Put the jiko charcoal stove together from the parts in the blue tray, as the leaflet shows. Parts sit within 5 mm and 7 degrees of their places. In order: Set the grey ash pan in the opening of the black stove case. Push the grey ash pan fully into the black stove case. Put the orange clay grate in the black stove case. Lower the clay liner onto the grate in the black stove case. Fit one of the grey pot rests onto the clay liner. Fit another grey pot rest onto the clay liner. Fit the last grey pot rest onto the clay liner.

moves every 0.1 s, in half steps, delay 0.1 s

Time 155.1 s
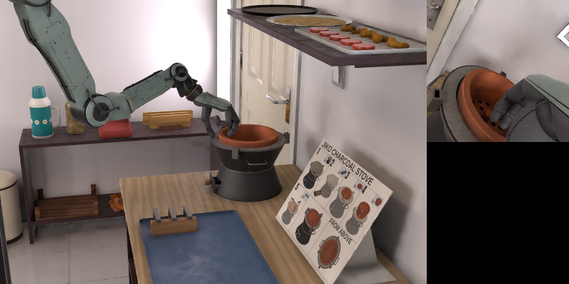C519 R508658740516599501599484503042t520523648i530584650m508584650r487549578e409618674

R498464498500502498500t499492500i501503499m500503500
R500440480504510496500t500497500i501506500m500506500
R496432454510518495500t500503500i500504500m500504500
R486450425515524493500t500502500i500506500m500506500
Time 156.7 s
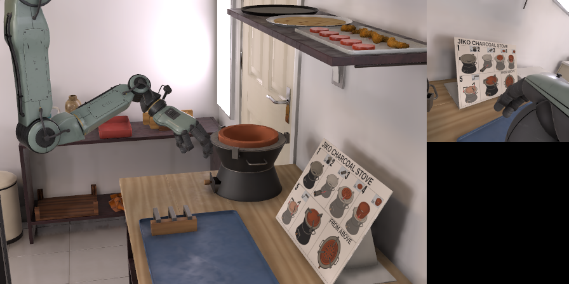C519 R484656683533594512570485430091t519500649i531610650m509611650r487549579e376627641

R448540444498534520500t500501500
R448542448498532520500
R448546450496532522500
R446552453496532522500
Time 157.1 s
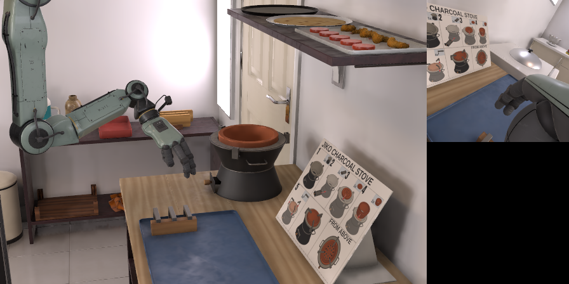C519 R473665669522597505551493415097t519498649i531614650m509614650r487549579e373627639

R445560457498530522500
R451568464498528522500
R460570471498526520500
R475558482499520514500
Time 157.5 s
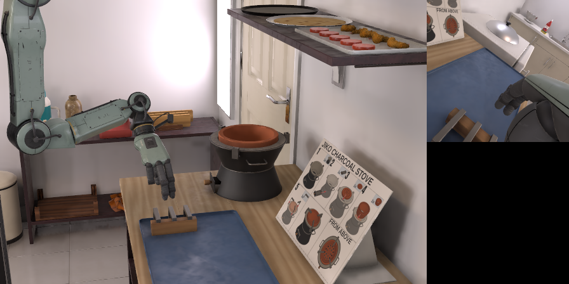C519 R460678660507600501531498405097t519498649i531614650m509614650r487549579e372626639

R489542493499512508500
R496520500500506504500
hold
R500500500
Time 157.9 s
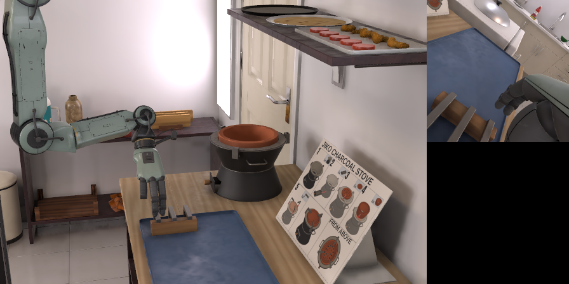C519 R457687657500600500521500402097t519498649i531614650m509614650r487549579e374627640

hold
hold
Rt500498500i498502500m499494499
Rt500495500i495506500m498472491
Rt500492499i492509499m498447467
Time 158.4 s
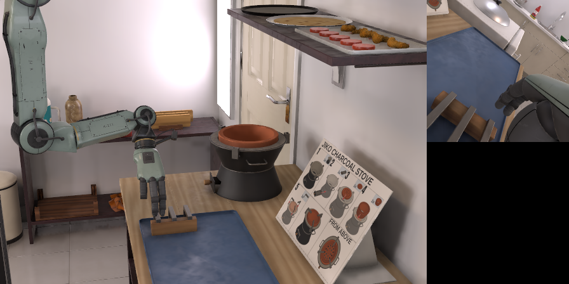C519 R457687657500600500521500402097t519497649i530616650m508610649r487549579e374627640

Rt500492499i492508499m500450449
Ri494504499m501470453
Rt500497499m501491478
Rm501497492
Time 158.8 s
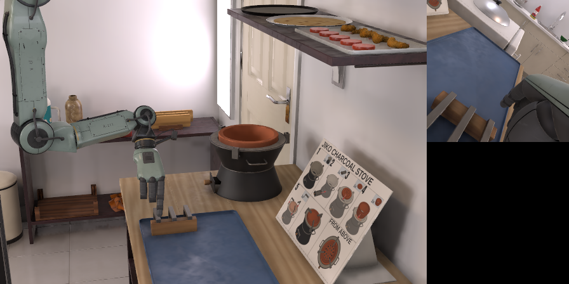C519 R457687657500600500521500402082t519488648i521624649m507554596r487549579e374627640

Rm500499495
hold
hold
hold
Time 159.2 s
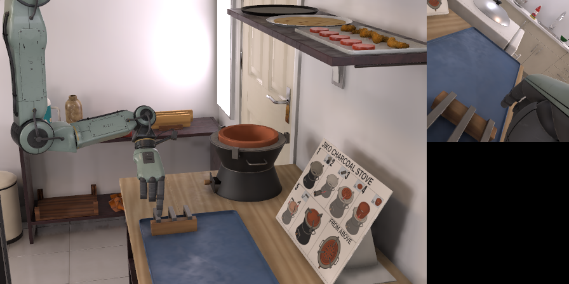C519 R457687657500600500521500402082t519487647i520625648m508552590r487549579e374627640

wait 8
R500506500t500504501i499497501
R500512500t500507502i499493502
R502514502t501508502i500491502
R502514502t500504501i500496501
R500518500t500504500i500497500
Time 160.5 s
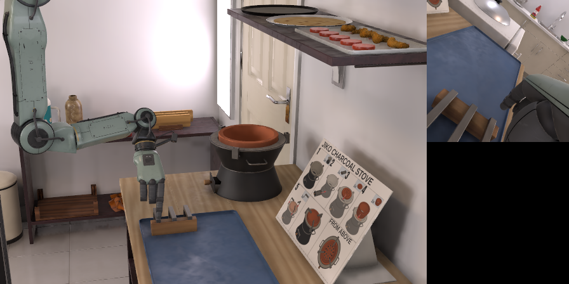C519 R457690657500600500521500402073t519493649i519618650m508552590r487549579e374627640

R500524500t500506501i500494501m500500499
R500524500t501519502i501480502m500500497r500500497
R500522500t500500499i500500499m500501500r500500501
R500514500t500502500i500499500m501500500r500499500
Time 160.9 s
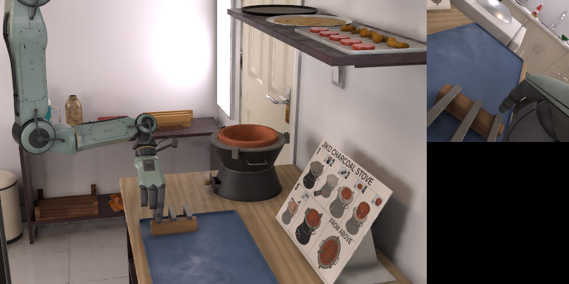C519 R457694658500600500521500402059t520502650i520609652m508552588r487549579e374627641

Rt500503500i500497500m500500496r500500497
Rt500496499i500505499m500500501r500500501
Rt500496499i500505499
Rt500501500i500500499m500500503r500500502
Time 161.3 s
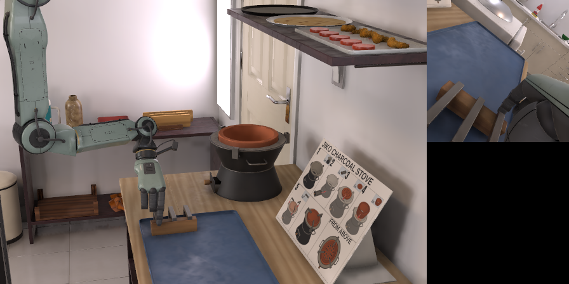C519 R457696658500600500521500402056t520504650i520607651m508552586r487548577e375627641

Rt501519501i501480501m500500498r500501498
Rt500499500i500501500m500500501r500500501
Rt500495499i500502499m500500501r500500501
Rt500510500i501487500m500500499r500500499
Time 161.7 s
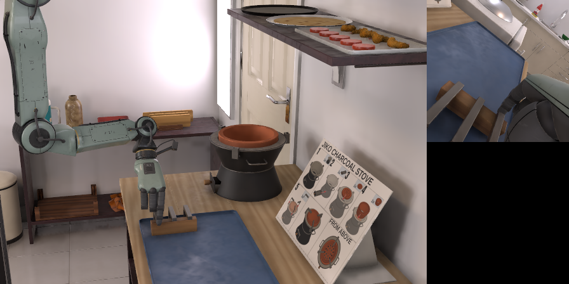C519 R457696658500600500521500402054t520506650i520606651m508552588r487549578e375627641

Rt501528499i502470498m500500496r500500496
Rt502537496i503464495
R500498500i503466495m500500496r500500497
R500486500t502538495i503464494m500500496r500500497
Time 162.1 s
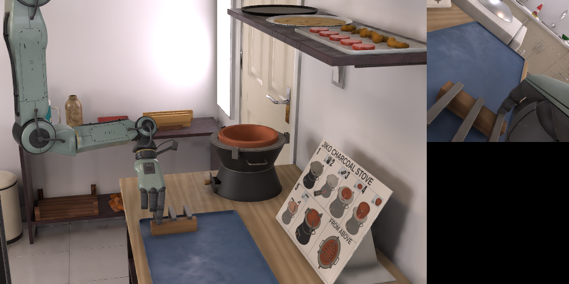C519 R457696658500600500521500402052t520506649i520602651m508552586r487549576e375627641

R500470500m500500496r500500497
R500458500m500500496r500500497
R500450500m500500496r500501497
R500456500
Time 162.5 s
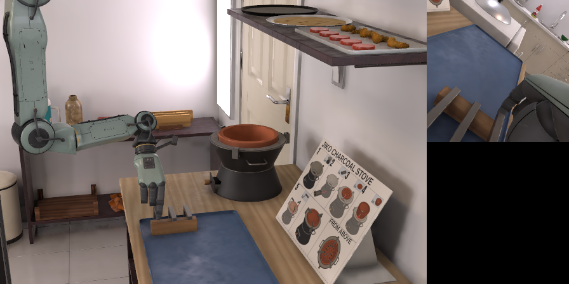C519 R457691658500600500521500402052t520506649i519602650m508553581r487549573e374627640

R500470500m500501497r500501497
R500486500
hold
Rt501537495m500501499r500501498
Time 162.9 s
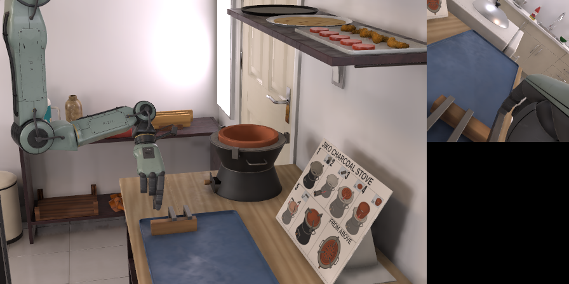C519 R457684657500600500521500402052t520506649i519602650m508553577r487550569e374627640

hold
R500494500502498500500
R502478500502492500500
R506458498500486500500
R514434497500476500500
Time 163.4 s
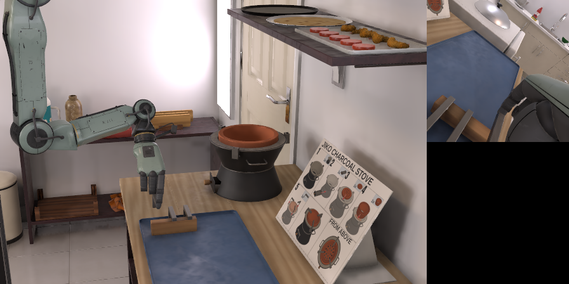C519 R457682658500600501523501403053t519506649i519602650m508554576r487551567e373627640

R524418498500468500500
R534416497500464500500
R542420497500462500500
R546424500498462498500
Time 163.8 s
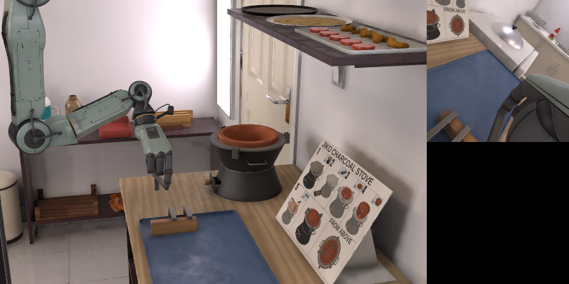C519 R462665657500600501545501411053t519506649i519602650m508554576r487551567e372627640

R550430502498462498500
R552434502500462500500
R552436504500462500500
R552440508500462498500
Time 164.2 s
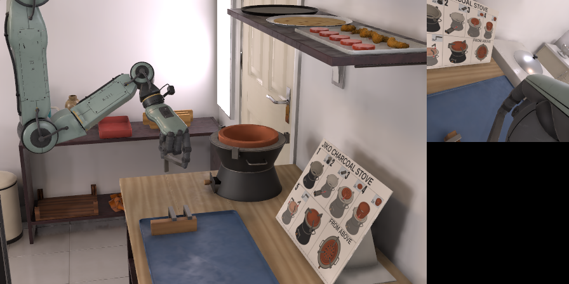C519 R473649657500600500569501427053t519506649i519602650m508554576r487551567e378627643

R551442510500464498500
R553444514500464498500
R553446516500462500500
R551448518500462500500
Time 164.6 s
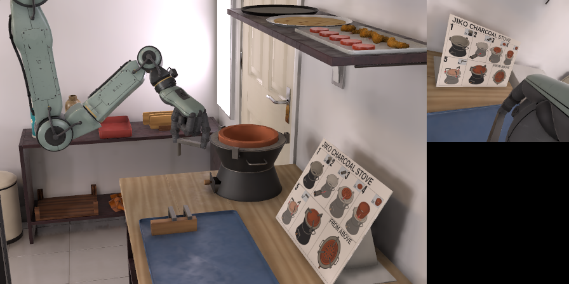C519 R485637660500600500587500450053t519506649i519602650m508554576r487551567e388627647

R550450522500462498500
R550452526500462498500
R550452528500462500500
R550454532502464500500
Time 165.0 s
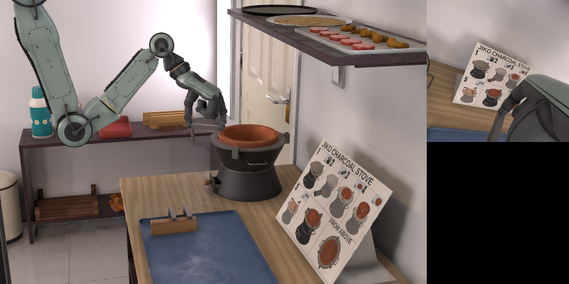C519 R496626664500600500597500477053t519506649i519602650m508554576r487551567e402624650

R547456538502464498500
R547458542500462498500
R544462546500462500500
R542466552502462500500
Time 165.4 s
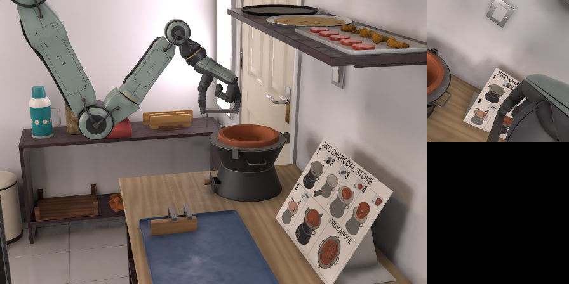C519 R507616673500600500600500506053t519506649i519602650m508554576r487551567e418619653

R540472557502462500500
R535478561502464498500
R533486565502464498500
R528496571502462500500
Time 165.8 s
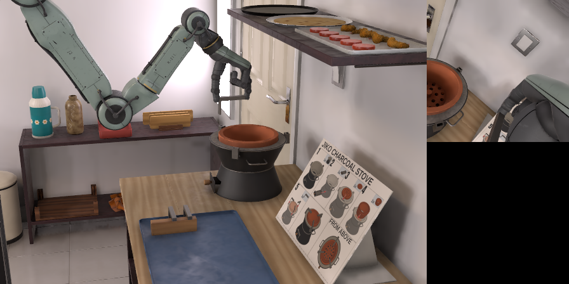C519 R516610685500600500594500535053t519506649i519602650m508554576r487551567e430613656

R522506574502462500500
R516522574502464500500
R512538571502464498500
R509552563502462498500
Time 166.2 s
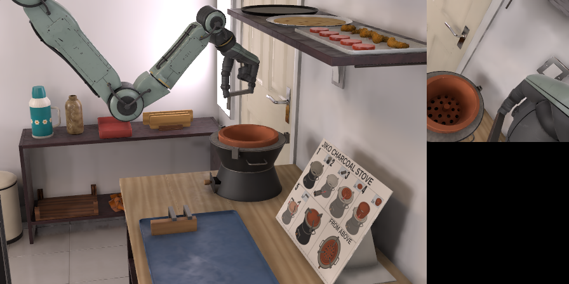C519 R521611701499600500580500560053t519506649i519602650m508554576r487551567e436608660

R504564554502462500500
R500576544502462500500
R499586534502464498500
R498592524502466500500
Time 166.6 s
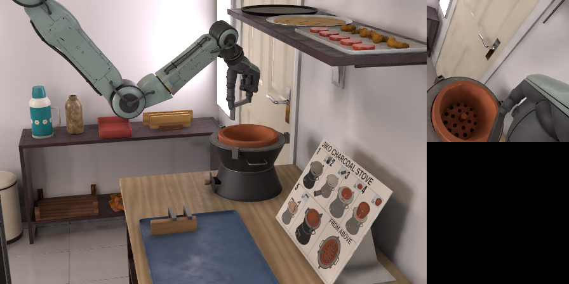C519 R522624713499600500559500581053t519506649i519602650m508554576r487551567e437608662

R497588514500468500500
R498570506500474498500
R498548502502484500500
R498524500502492500500
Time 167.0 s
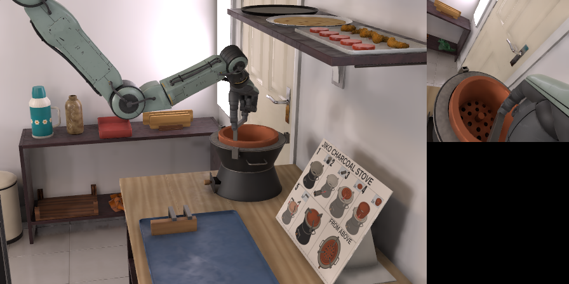C519 R522642717500600500538500593053t519506649i519602650m508554576r487551567e437608662

hold
hold
hold
R498502500498502500500
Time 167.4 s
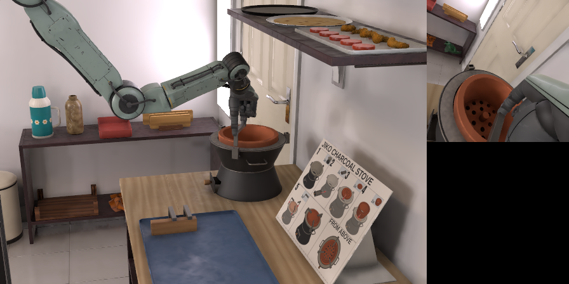C519 R522646717500600501534499594053t519506649i519602650m508554576r487551567e437608661

R498506500498504500500
R498508500
R500510500
R500510500
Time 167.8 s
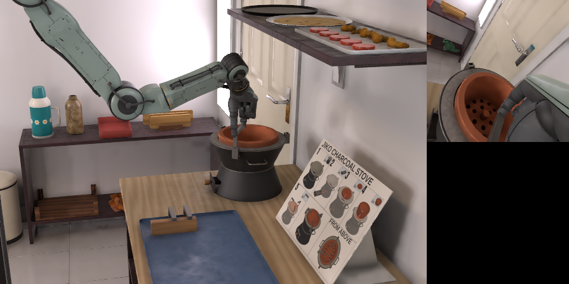C519 R522647717500600500536500593053t519506649i519602650m508554576r487551567e436609662

R500510500
hold
hold
hold
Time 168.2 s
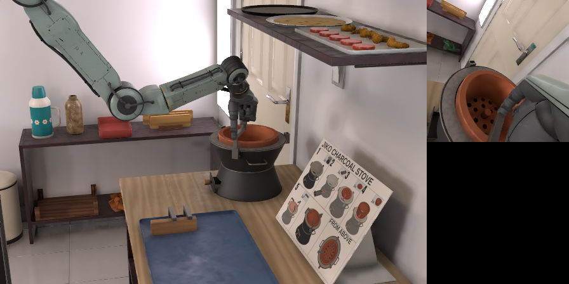C519 R522649717500600500536500593053t519506649i519602650m508554576r487551567e436609661

hold
R500512500
R500524500
R498528500
R498524500t501528498i503473497r500501500
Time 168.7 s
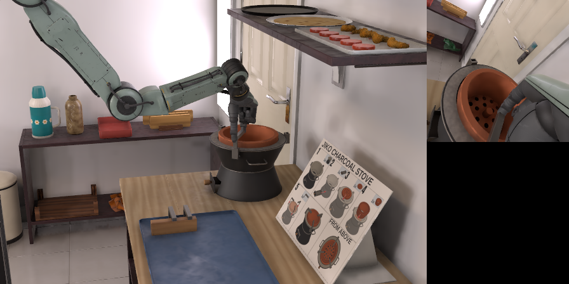C519 R522652717500600500536500593053t519506649i519602650m508554576r487551567e435609661

R498514498t500510500i501491500r500501500
Rt500499500i500501500r500499500
R500498500r500499500
Rt500499500
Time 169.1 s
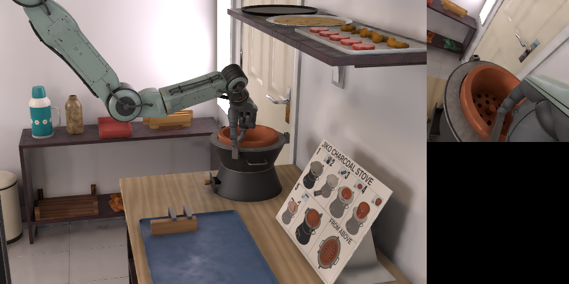C519 R522655717500600500536500593054t519506649i520604650m508554576r487552567e435609661

Ri499500500
R500500500t501498500i500502500
Rt501494500i500507500m500499504r500499504
Ri500509500m500498508r500499506
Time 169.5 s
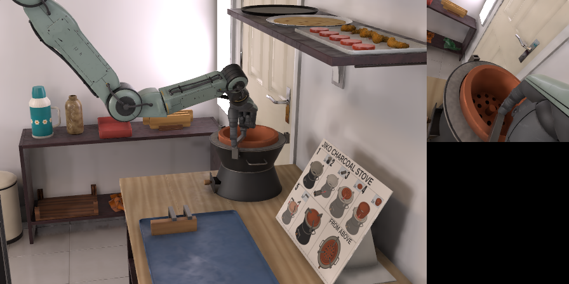C519 R522655717500600500536500593057t519504649i519606650m508554576r487551567e435609661

Ri500506500m500498509r500498509
Rm500499508r500499507
Rm500500505r500499506
Rm500500503
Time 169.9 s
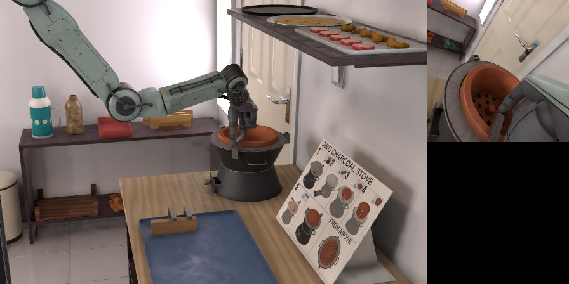C519 R522655717500600500536500593066t520498649i519614650m508552586r487548576e435609661

Rt499501500m500500502
hold
R500496500t500501500
R500480500
R496460498
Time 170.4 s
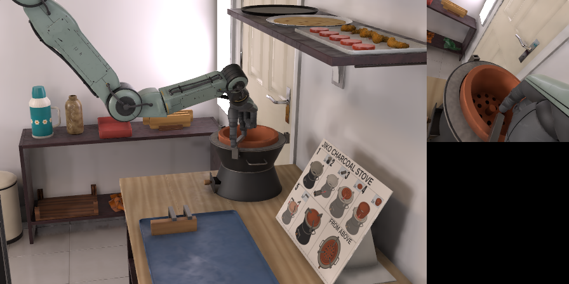C519 R522655717500600500536500593065t519498649i519614650m508552589r487548579e435609661

R483446483
R465444463500500498500t500501500
R448464446503494488500t500505501i500496501m500500499r500500499
R437490435506488478500t499500500i500501500m500501500r500500501
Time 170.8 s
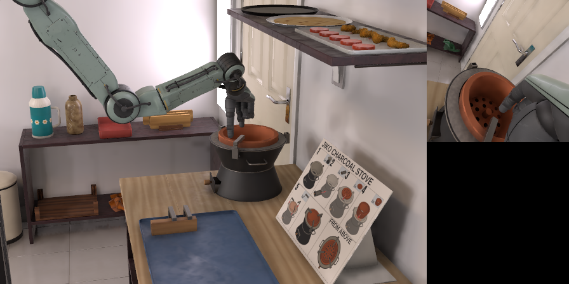C519 R518644713501600500536499593064t520499649i519614650m508552589r487548579e432611659

R433510434506484472500t500498500i500501500
R437520439506482470500i500502499m500500501r500500501
R437530437506482472500
R435536433506480474500
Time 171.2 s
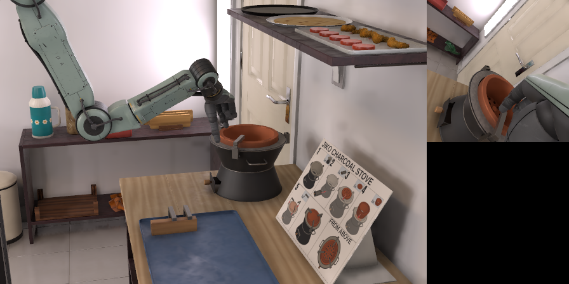C519 R505644699521598507524488596065t519499649i519614651m508553589r487548580e412622650

R433542430500478480500
R433546430493476489500
R435548433488476497500
R439554435486478503500t500499500i500501500
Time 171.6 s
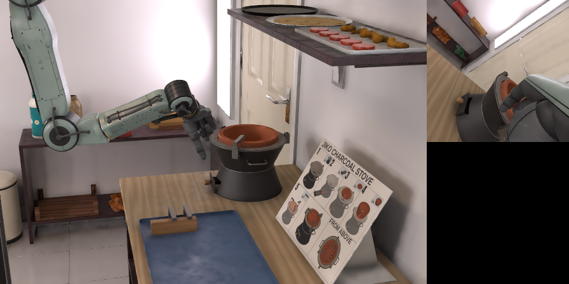C519 R491653684534593512506485599065t519498649i519614650m508552590r487548580e393626645

R441558437483480507500
R443562439484482505500
R445570441486482501500
R446576445490482497500
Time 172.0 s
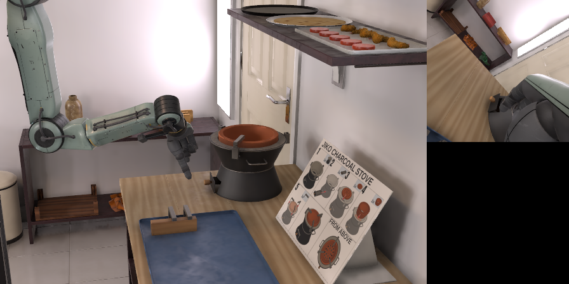C519 R478665671531595507491495599067t519497649i519615650m508552590r487548580e384627644

R457580456494486498500
R469578467498490498500
R484562481
R493542493
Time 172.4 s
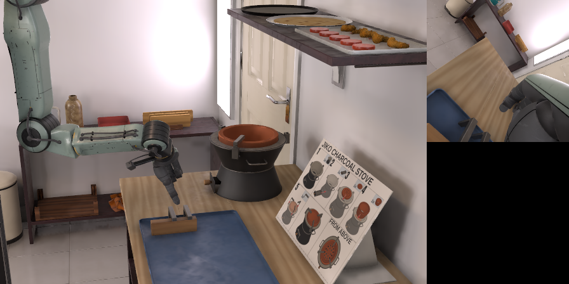C519 R469682661533594508480499598067t519497649i519615650m508552590r487548580e377627645

R496522498498500500500
hold
hold
hold
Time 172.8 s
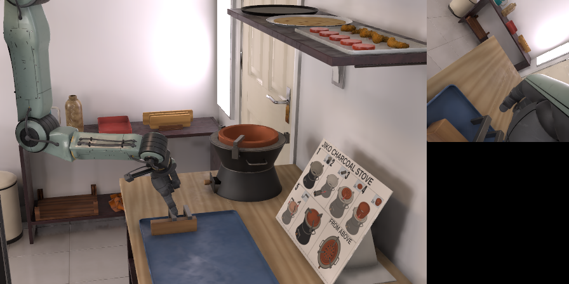C519 R468688660533594507479500598067t519497649i519615650m508552590r487548580e376627645

R502518502
R504536502
R504540502
R502534500
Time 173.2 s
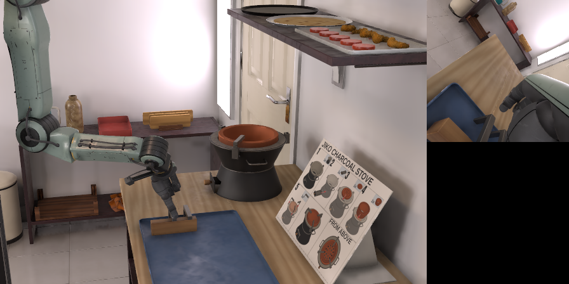C519 R468692660533594507479500598067t519497649i519615650m508552590r487548580e377627645

R500518500
hold
R500500500
Ri500498500
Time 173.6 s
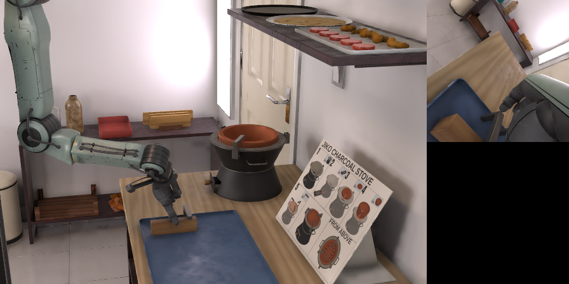C519 R468696660533594507479500598067t519497649i519615650m508552590r487548580e378627645

Rt500504500i500495500
Rt500507500i500492500
Rt500510500i500490500
Rt500510500i500490500
Rt500505500i501500500
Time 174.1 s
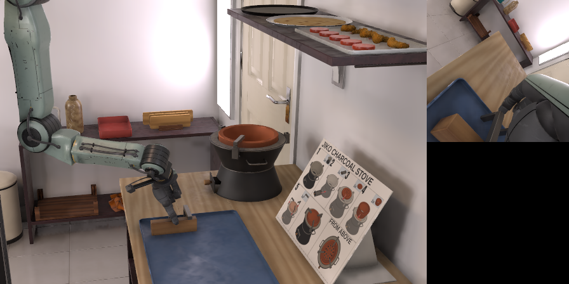C519 R468696660533594507479500598056t520504649i519607650m508552590r487548580e378627645

Rt500511500i501488500m500500498r500500498
Rt501525499i502473499m500499496r500500496
R498498500t502536496i503461495
R500486500m500500496r500500496
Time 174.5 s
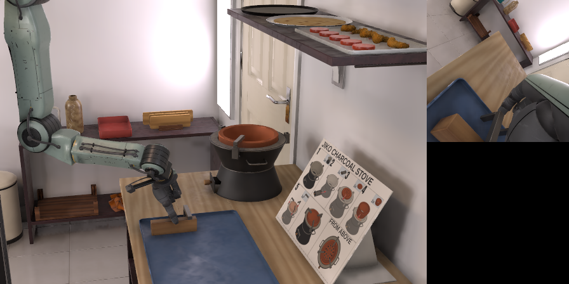C519 R468696660533594507479500598052t520507649i520604650m508552588r487548578e378627645

R500470500t502539495i504462494m500500496r500500497
R500456500m500500496r500500497
R498450500m500500496r500500497
R500458500
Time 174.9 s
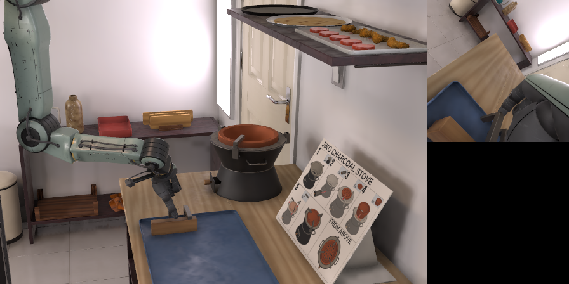C519 R468690660533594507479500598051t520507649i519603650m508552583r487548574e377627645

R500472500m500500496r500501497
R500486500
hold
R500498500m500501498r500501498
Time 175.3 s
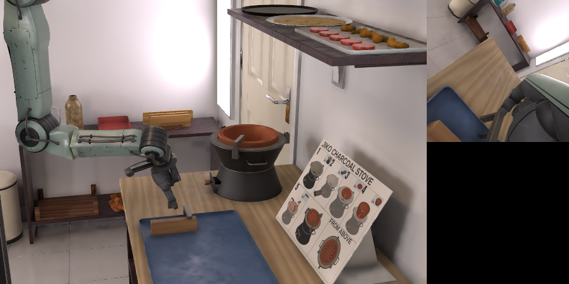C519 R468684660533594507479500598051t520507649i519603650m508552578r487549570e376627645

hold
R500496502
R502480506m500501499r499502499
R505462512
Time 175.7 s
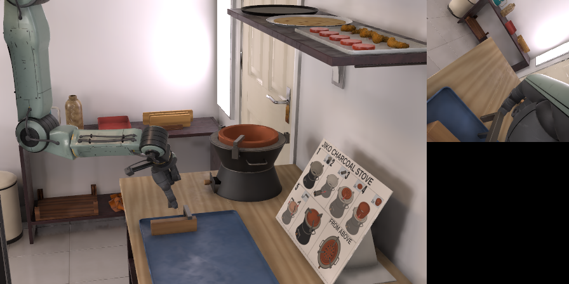C519 R468683660533594507479500598051t520507649i519603650m508553576r487550568e376627645

R516444531
R526434552
R533436569502494500500
R538444579502488500500
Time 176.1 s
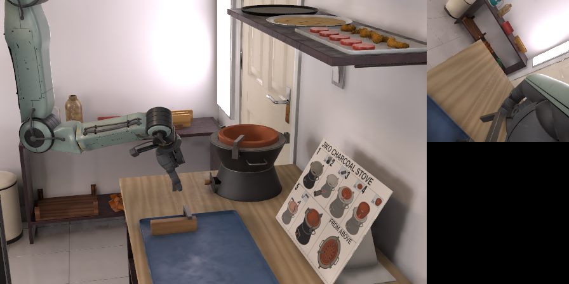C519 R472670669533594507479500598052t520507649i519603650m508554576r486552568e379627644

R539450585502486500500
R541456588502486500500
R541460588502486500500
R543462588502484498500
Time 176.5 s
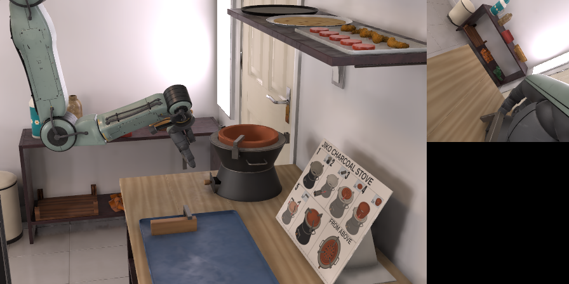C519 R481660688532594510469500595052t520507649i519603650m508554576r486552568e392626645

R543464590502484498500
R543466592502484500500
R543468592502484500500
R545470592502482500500
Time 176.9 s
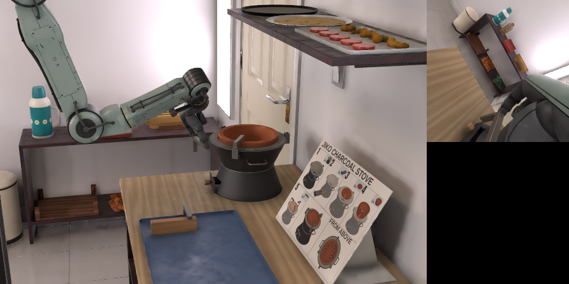C519 R490652708531594514458500591052t520507649i519603650m508554576r486552568e408623651

R545474592500482500500
R545474592500484498500
R545476592502484498500
R545478592502486500500
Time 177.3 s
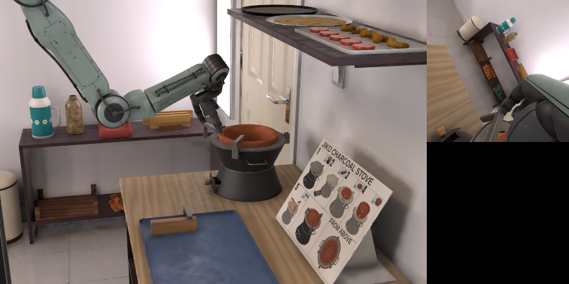C519 R499647729529594518446501584052t520507649i519603650m508554576r486552568e425615662

R545480594502486500500
R545484592502488498500
R543490586502492498500
R538498577502494498500
